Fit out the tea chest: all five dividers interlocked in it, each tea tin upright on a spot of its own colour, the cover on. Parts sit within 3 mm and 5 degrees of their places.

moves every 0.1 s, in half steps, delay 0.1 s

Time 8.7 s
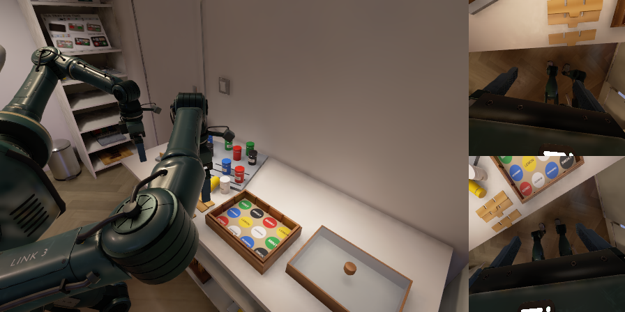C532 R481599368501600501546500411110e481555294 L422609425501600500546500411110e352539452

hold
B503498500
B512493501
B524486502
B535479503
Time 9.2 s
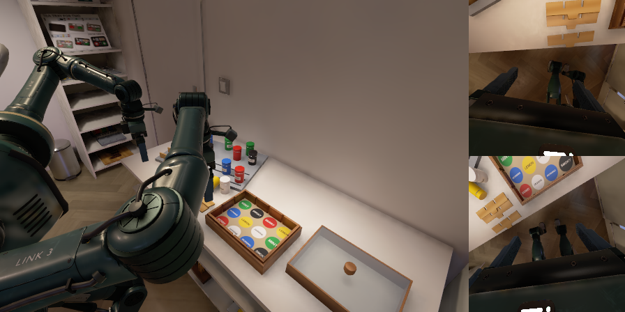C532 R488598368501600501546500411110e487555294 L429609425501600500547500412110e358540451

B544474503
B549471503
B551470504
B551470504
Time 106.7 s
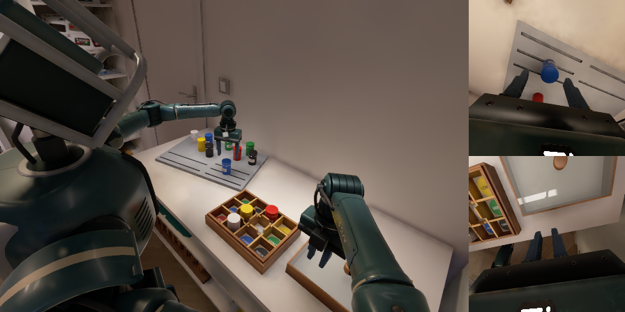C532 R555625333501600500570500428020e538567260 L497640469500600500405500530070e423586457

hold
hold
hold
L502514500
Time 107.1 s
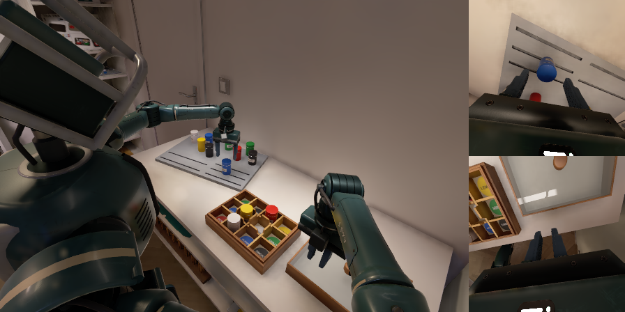C532 R555625333501600500570500428020e538567260 L497641470500600500405500530070e422586457

L500526500
L500534500
L500536502500500500460
L500530500500500500460
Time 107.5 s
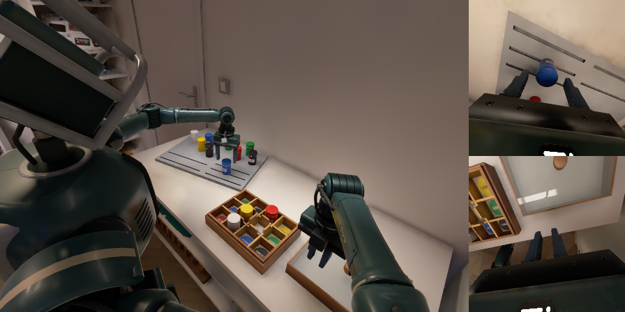C532 R555625333501600500570500428020e538567260 L497648470500600500405500530064e423588457

L500518500500500500460
L500508500500500500460
L500502500500500500460
L500500500500500500490
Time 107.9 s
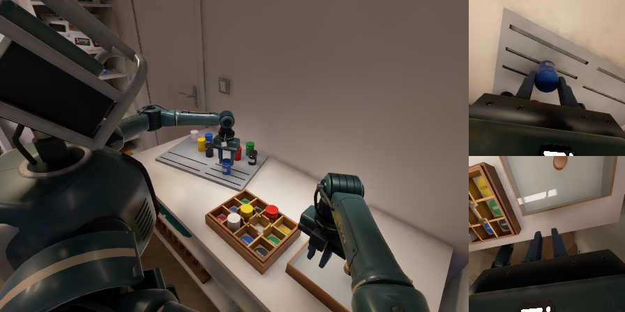C532 R555625333501600500570500428020e538567260 L497650470500600500405500530043e423589456

L500500500500500500490
L500500500500500500490
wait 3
L503482492
L504464478
L510456451
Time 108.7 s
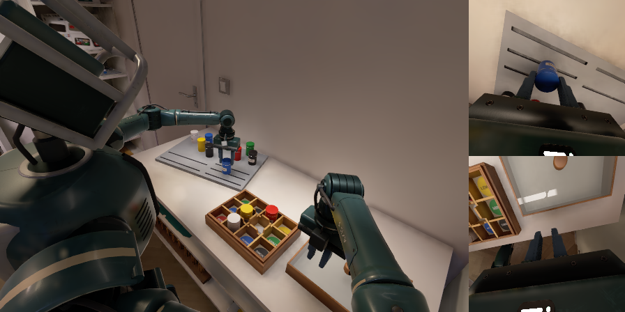C532 R555625333501600500570500428020e538567260 L497646468500600500405500530043e423588457

L516458425
L519462411
L518468405e526488496
L520472401500498500500
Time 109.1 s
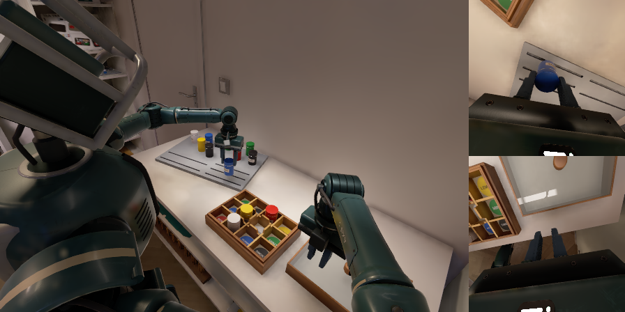C532 R555625333501600500570500428020e538567260 L501638449500600500405500530043e426586456

L520474401
L520476401
L520476403
L522476401500498500500
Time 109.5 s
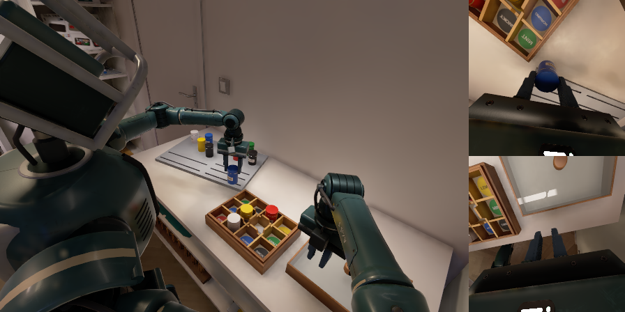C532 R555625333501600500570500428020e538567260 L505633427501600500404500529043e435585454

L520476401e560490475
L520476401e558490473
L520476403e563488467
L520478401498498500500
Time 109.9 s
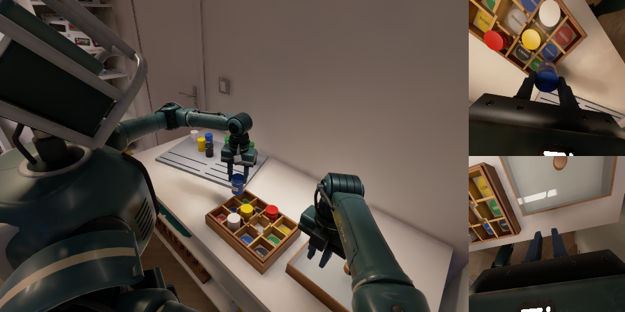C532 R555625333501600500570500428020e538567260 L510627405501600500404500528043e449583447

L520478401
L522482401
L522492403500500500500
L519510411
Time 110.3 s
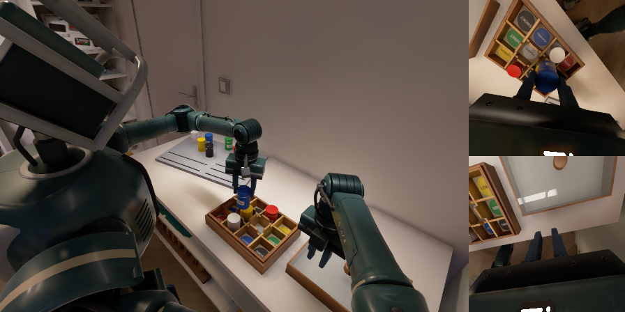C532 R555625333501600500570500428020e538568260 L514624383500600500404500527043e463582436

L516526425
L510536455
L503536482
L500522498
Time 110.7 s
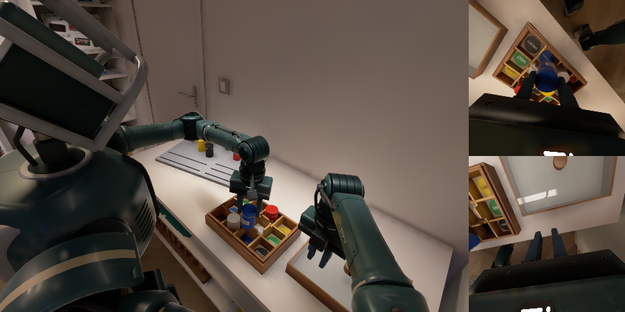C532 R555625333501600500570500428020e537568260 L517631372500600500404500527043e469586429

L500508500
hold
hold
L498514500500498500500
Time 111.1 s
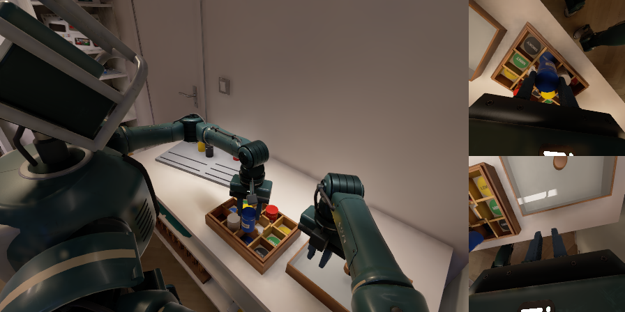C532 R555625333501600500570500428020e537568260 L517632372500600500404500527043e469586429

L498532500
L500548500
L500556500e496520500
L500558500
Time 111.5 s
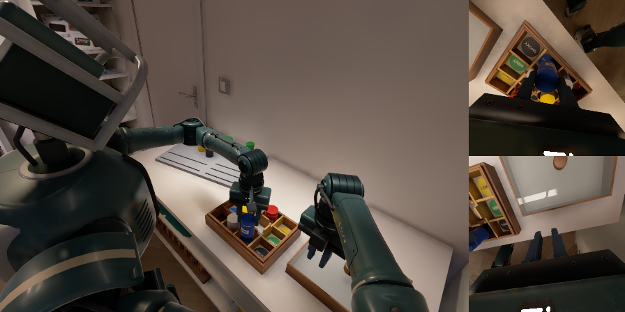C532 R555625333501600500570500428020e537567260 L516643372500600500404500526043e468591429

L500552500
L500538500
L500522500
hold
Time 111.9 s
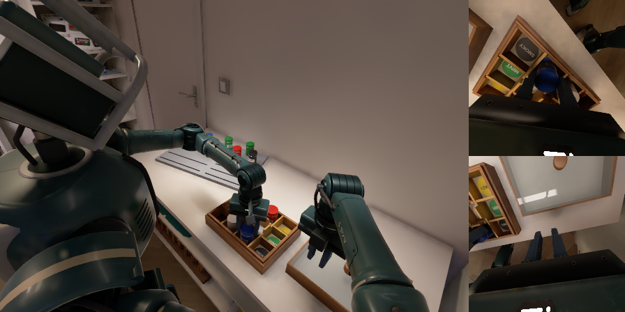C532 R555625333501600500570500428020e538567260 L516650372500600500404501526043e467595429

L500502500500500500510
hold
hold
hold
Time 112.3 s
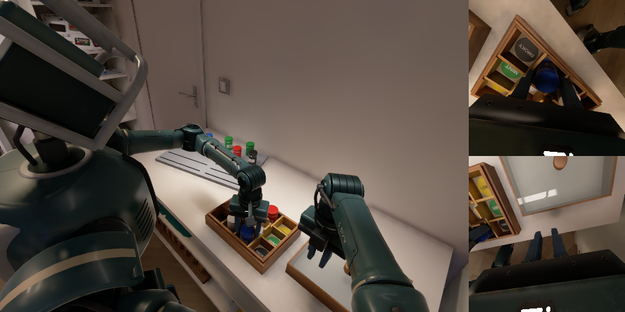C532 R555625333501600500570500428020e538567260 L516650372500600500404500526053e467595429

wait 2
L500478500
L500458504
L502452520500498500500
L505458541498494500517
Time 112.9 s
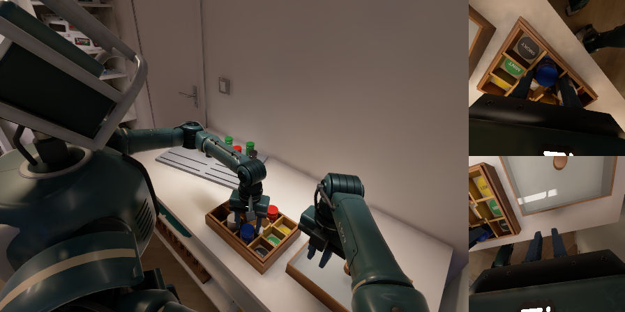C532 R555625333501600500570500428020e538567260 L517643374501600500403501526053e467591430

L507468563496484502500
L507478581492474501500
L508486579490466501500
L507492567490464501500
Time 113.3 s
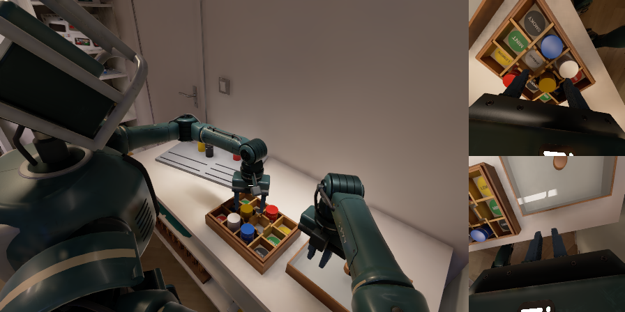C532 R555625333501600500570500428020e538567260 L518637391500600493400501504070e459590439

L507496561492464501500
L507498561492464499500
L507498563490464499500
L505496561490464497500e466498523
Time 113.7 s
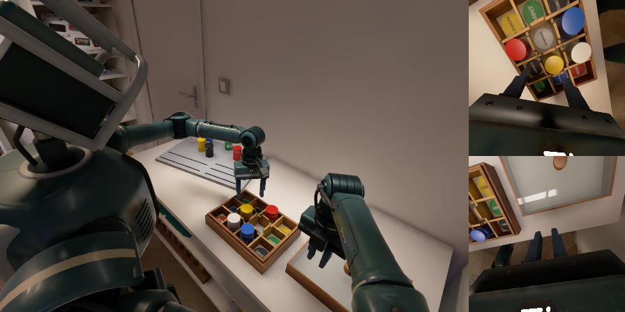C532 R555625333501600500570500428020e538567260 L520637403503599487402500480070e452591444

L507496561490464497500e468494521
L507496561490464495500
L507498561492464495500
L507498563492464495500
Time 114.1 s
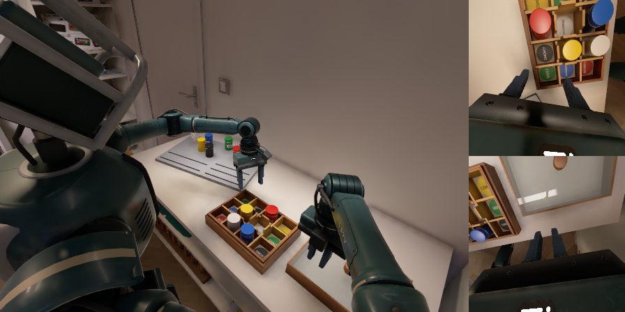C532 R555625333501600500570500428020e538567260 L521636417510598482411500454070e444590449

L507498563492466495500
L507498561492466495500
L507498561493464493500
L507498563493464493500
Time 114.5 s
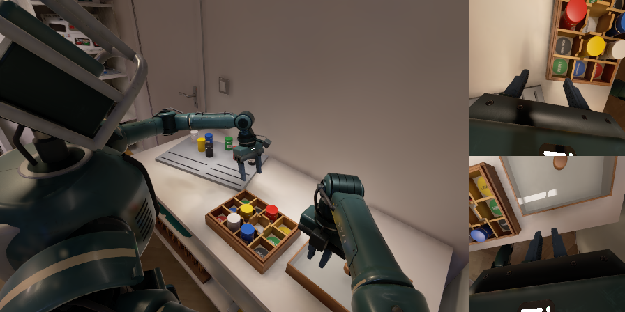C532 R555625333501600500570500428020e538567260 L523636431519596480427500432070e438591451

L505498563495464494500
L507498561495464492500
L507498561495464492500
L507498561495464492500
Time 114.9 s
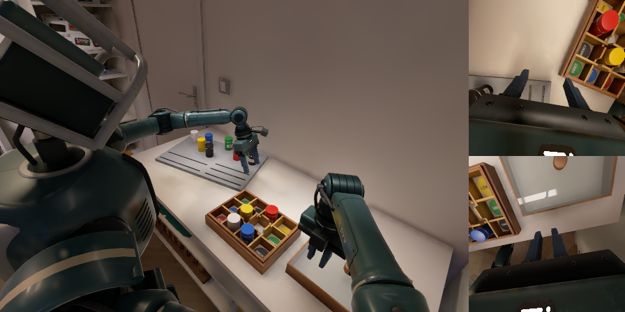C532 R555625333501600500570500428020e538567260 L524635445530594482449500414070e433592453

L507498563497464492500
L507498561497464492500
L507496561497464490500e483492507
L507496563499464490500e486496505
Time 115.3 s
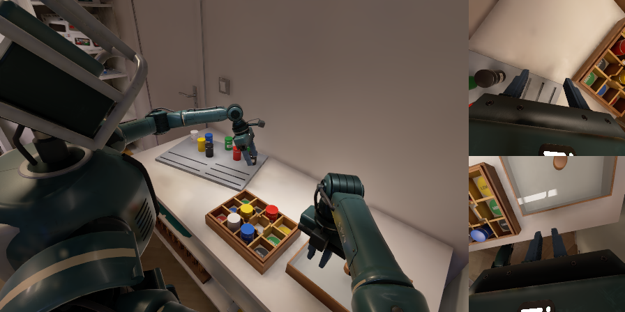C532 R555625333501600500570500428020e538567260 L526634460541591490478500403070e430591454

L507498563499464490500e490500503
L507500561499464490500
L507498563501464490500
L507502567501464490500
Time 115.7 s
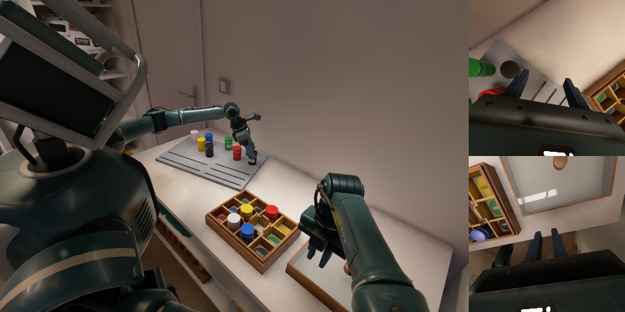C532 R555625333501600500570500428020e538567260 L527634474549587502505500400070e428591455

L508508579501468492500
L509514585500474494500
L509522565502484496500
L505526539
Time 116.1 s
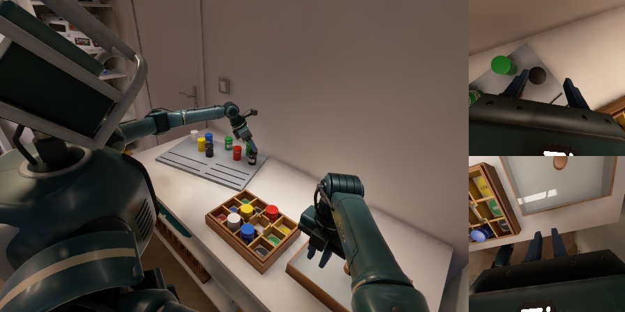C532 R555625333501600500570500428020e538567260 L529638490551585511522500402070e432593454

L503518516500498498500
hold
hold
hold
L500514502
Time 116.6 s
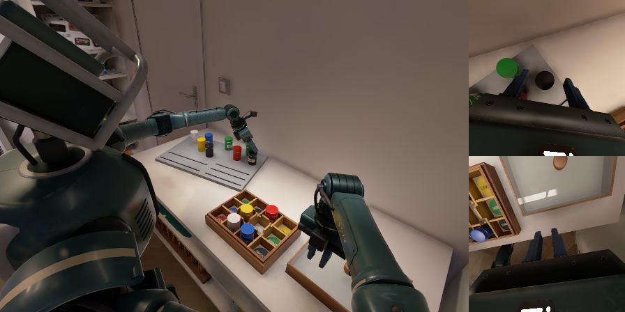C532 R555625333501600500570500428020e538567260 L529640491552585511522499402070e433594453

L500528502
L500536500
L502534500502500500460
L500528500502500500460
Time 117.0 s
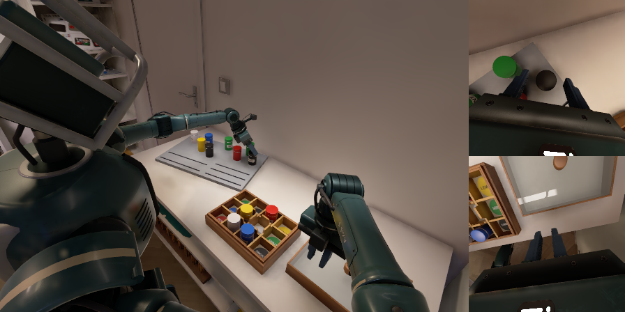C532 R555625333501600500570500428020e538567260 L529647491552585512522500402068e434596452

L500518500500500500460
L500508500500500500460
L500502498500500500460
L500500500500500500490
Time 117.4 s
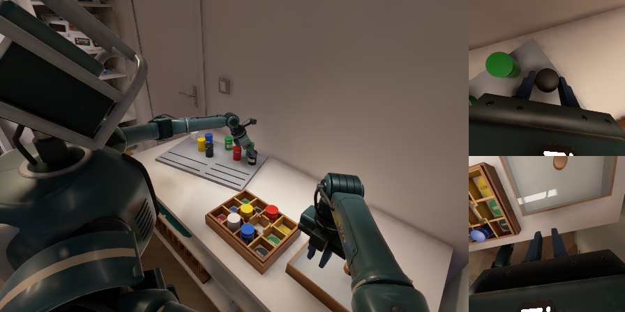C532 R555625333501600500570500428020e538567260 L529649491552585512522500402043e434597452

L500500500500500500490
L500500500500500500490
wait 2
L499484492
L500466478
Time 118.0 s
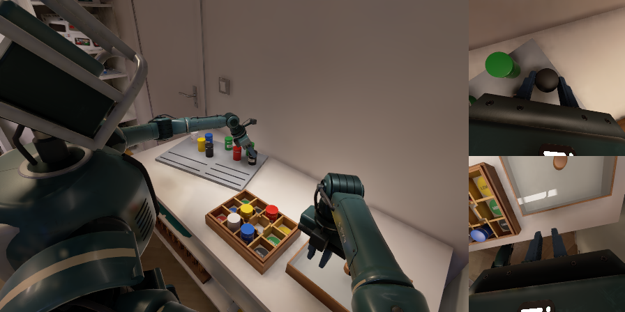C532 R555625333501600500570500428020e538567260 L529648490552585512522500402043e433597452

L500460448500502500500e475478514
L499464418e469484513
L498470402500504502500e473490510
L498478398500506502500
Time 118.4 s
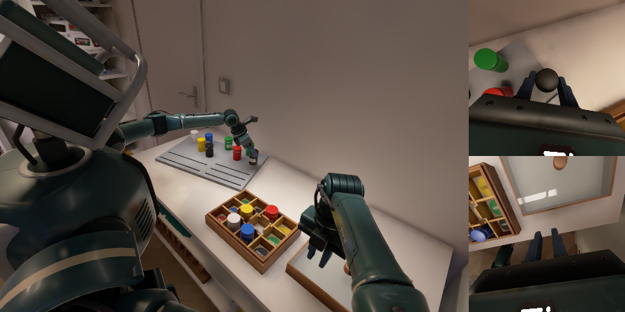C532 R555625333501600500570500428020e538567260 L529640474552585511520501402043e427594455

L499482396498506500500
L499484396498506500500
L499486396500508502500
L501488394500508500500
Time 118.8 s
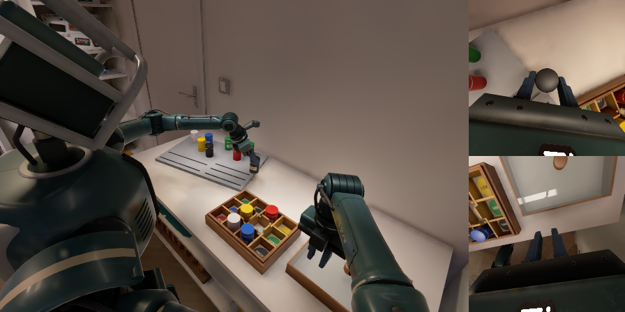C532 R555625333501600500570500428020e538567260 L529636451552585508516500401043e426594455

L501486394500506500500
L499486396500506502500
L501486394500506500500e535494491
L501486394498506500500e537496489
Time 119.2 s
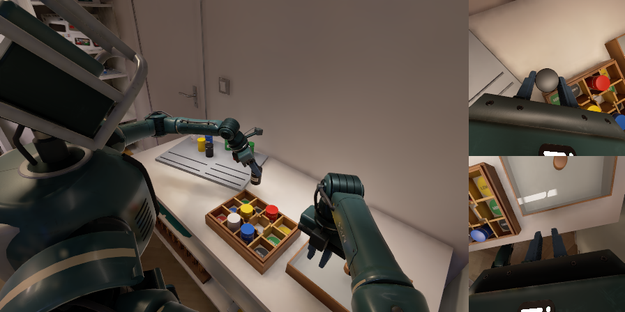C532 R555625333501600500570500428020e538567260 L529633428552585506511500401043e431594453

L499486396498506500500
L499486396500508500500
L501486396500508500500
L501486396500506500500
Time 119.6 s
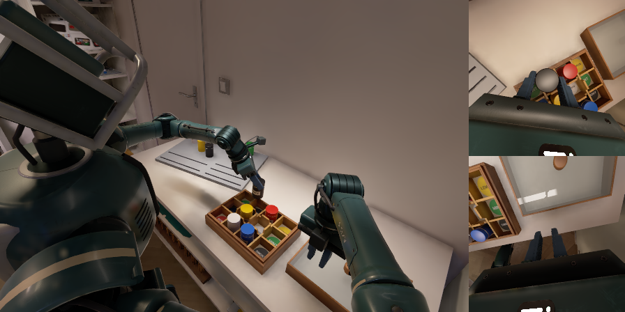C532 R555625333501600500570500428020e538567260 L529630404553585503506500400043e442595449

L499486396500506500500
L499486396500506500500
L501488394500506500500e568496451
L501492396500506500500e567492447
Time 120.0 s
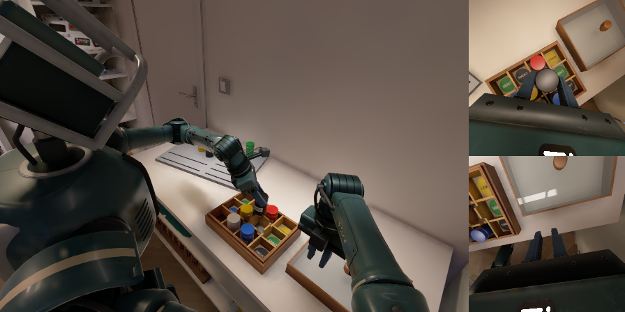C532 R555625333501600500570500428020e538567260 L528627381553585501502500400043e456595440

L500498400
L499504412498502500500
L499516440
L500522470
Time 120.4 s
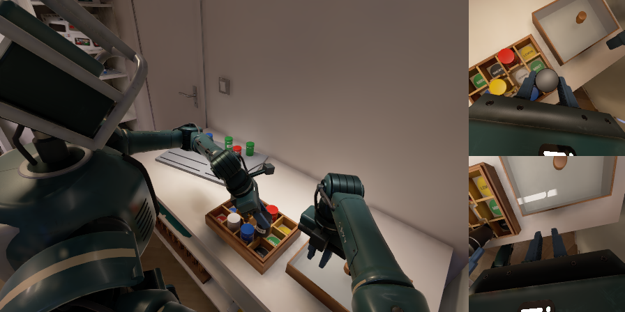C532 R555625333501600500570500428020e538567260 L528628362553585499500499400043e467596429

L501514490
hold
L498502500
hold
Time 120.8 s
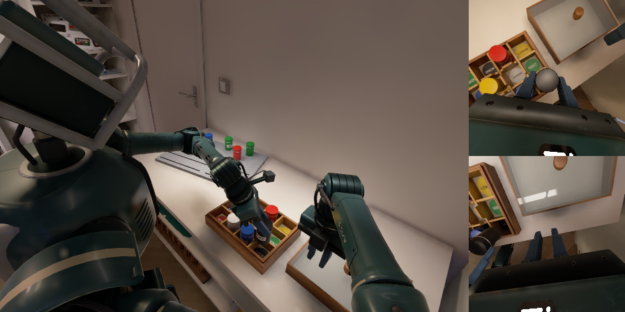C532 R555625333501600500570500428020e538567260 L528630361553585499500499400043e467597428

hold
hold
L500514500
L500532500
L500548500500502500500
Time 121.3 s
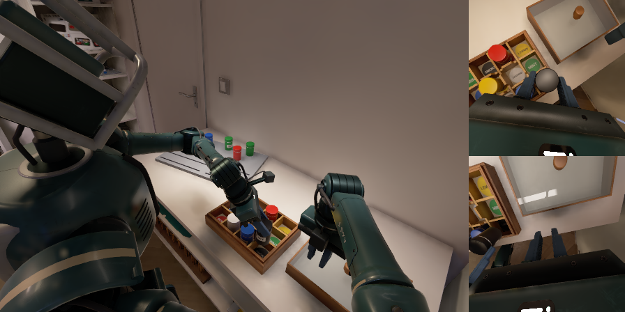C532 R555625333501600500570500428020e538567260 L528632361553585499500499400043e466599428

L502556500
L500558502
L500552502e492518499
L500538500
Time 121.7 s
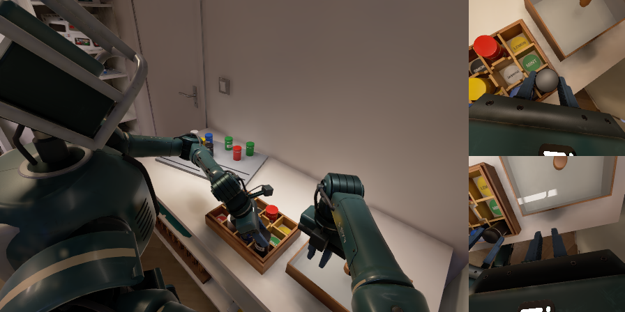C532 R555625333501600500570500428020e538567260 L528646361553585499499499400043e464605428

L500522500
L500510500
L500502500500500500510
hold
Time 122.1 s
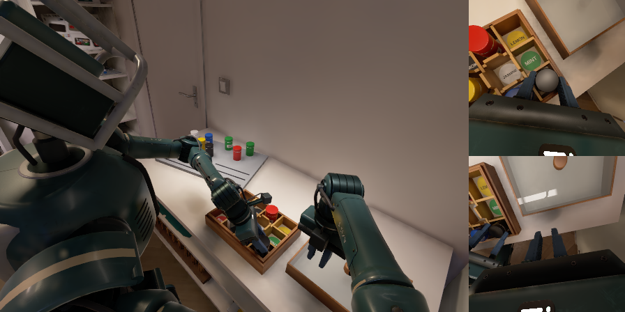C532 R555625333501600500570500428020e538567260 L528649361553585499499499400043e463606428

L500502500
hold
hold
hold
L500478500
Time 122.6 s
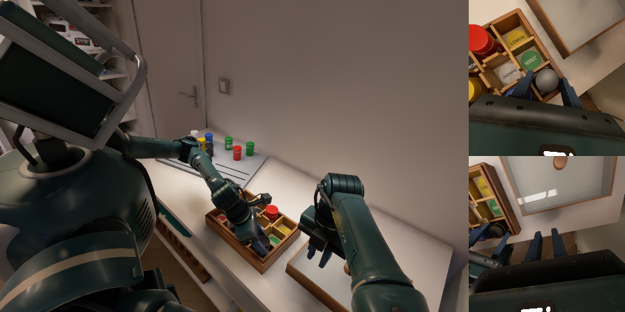C532 R555625333501600500570500428020e538567260 L528649361553585499499499400053e463606428

L500454504
L496448522
L492452546500500502517
L490466575500498502500
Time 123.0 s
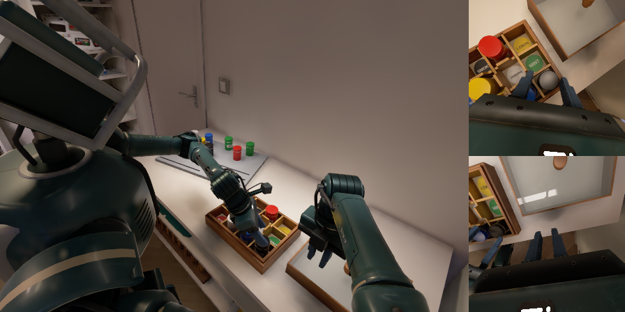C532 R555625333501600500570500428020e538567260 L527638368552585499499499400060e462601432

L488482597500496502500
L487492607500496504500e433480561
L485496607500496504500e431478555
L485498607502494504500e432484547
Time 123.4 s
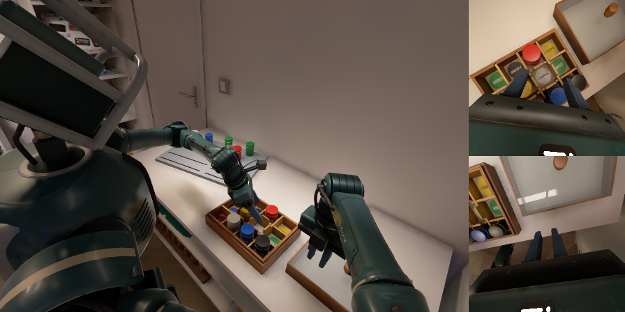C532 R555625333501600500570500428020e538567260 L525636389550586500502499400070e448597445

L485498607502494504500e432484541
L487498609500494504500
L485498609500494506500
L485498607500492506500
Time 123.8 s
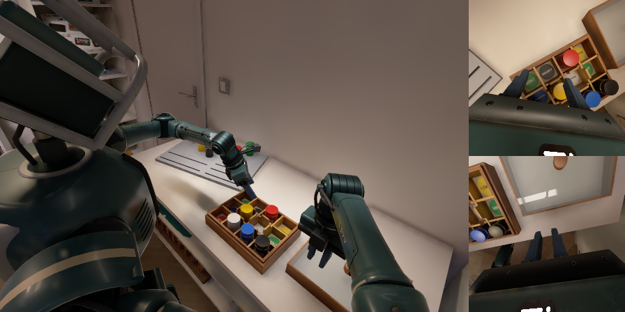C532 R555625333501600500570500428020e538567260 L521636413547588503506500400070e433594453

L487498607500492504500
L485498609500494504500
L485498609500494504500
L487498607500494504500e467482509
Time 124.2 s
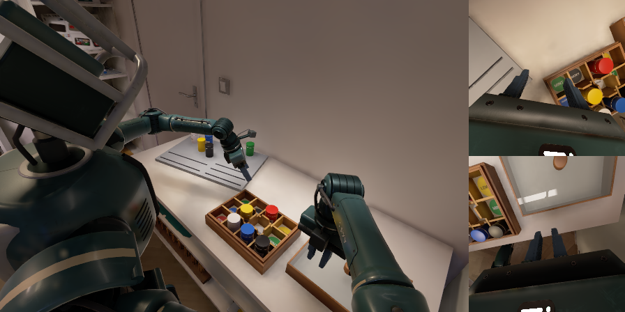C532 R555625333501600500570500428020e538567260 L518635440544590505512499401070e422592456

L487496607500494504500
L485496607500494504500
L485498607500494504500
L487498607502494504500
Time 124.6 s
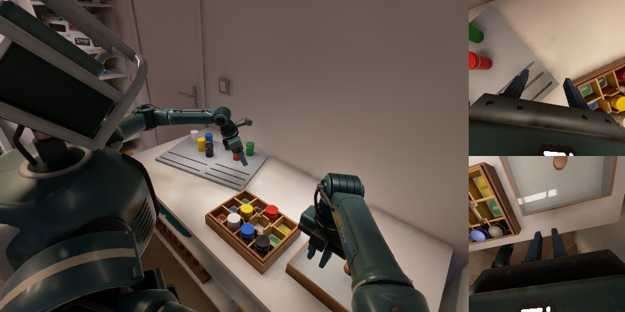C532 R555625333501600500570500428020e538567260 L515635461541591506516499401070e418589457

L487496607502494504500
L487498605500494504500
L487502607500494504500
L487508603500496504500
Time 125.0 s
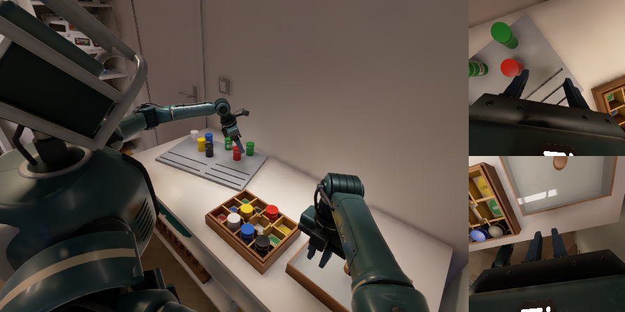C532 R555625333501600500570500428020e538567260 L512635488537593508520500402070e421589457

L488516597500496502500
L492524568
L495526540
L499518516
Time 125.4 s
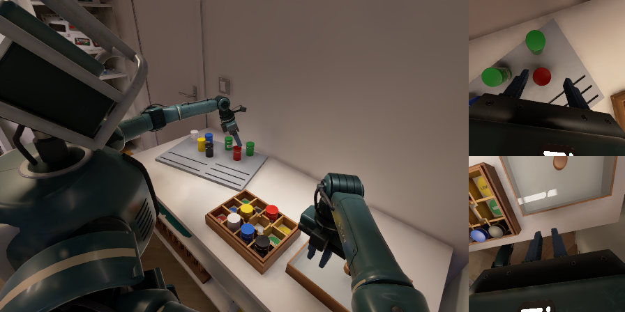C532 R555625333501600500570500428020e538567260 L510639500536593507521499402070e427589455

hold
hold
L500500500
L500502502
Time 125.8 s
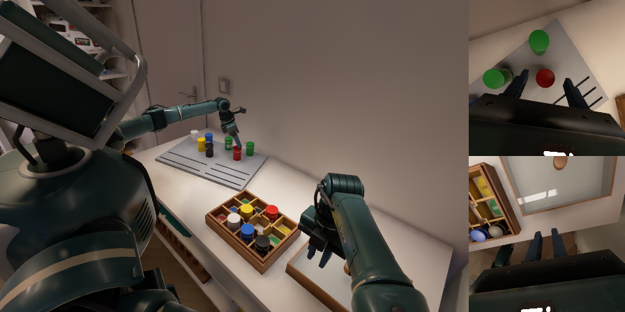C532 R555625333501600500570500428020e538567260 L510640501537593508522500402070e427590455

L500514500e498498500
L500526500
L500532500
L500536500500500500460
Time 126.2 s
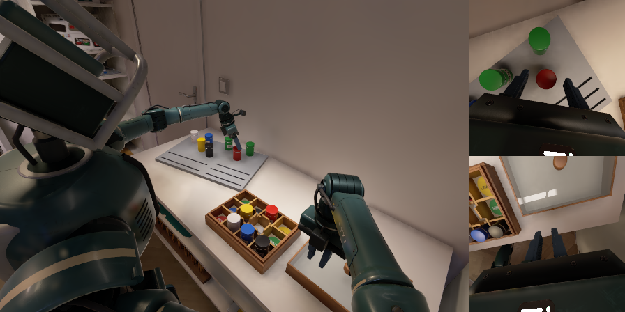C532 R555625333501600500570500428020e538567260 L510645501536593508522500402070e428591455

L500528500500500500460
L500516500500500500460
L500508500500500500460
L500504500500500500460
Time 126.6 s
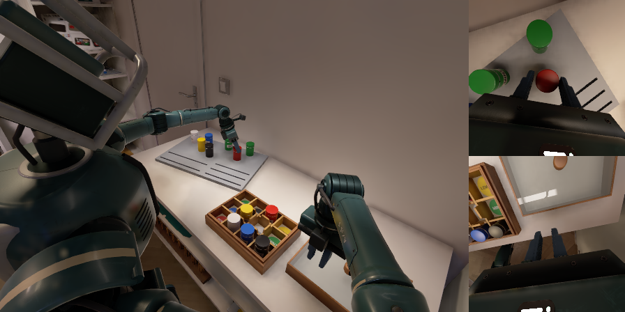C532 R555625333501600500570500428020e538567260 L510649501536593508522500402043e428593455

L500502500500500500490
L500502500500500500490
L500502500500500500490
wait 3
L499484490
L496466476
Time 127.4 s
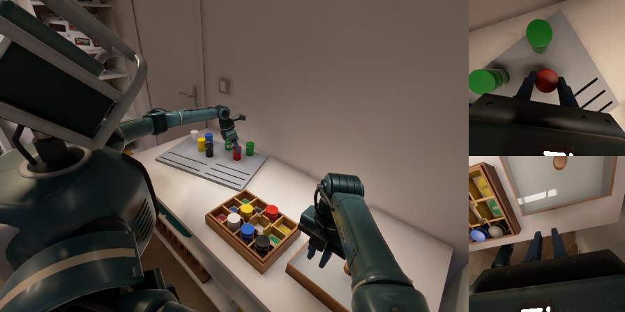C532 R555625333501600500570500428020e538567260 L510649501536593508522500402043e427592455

L492456447500502500500
L489460419500504500500
L486468403500506500500
L484476396500508502500
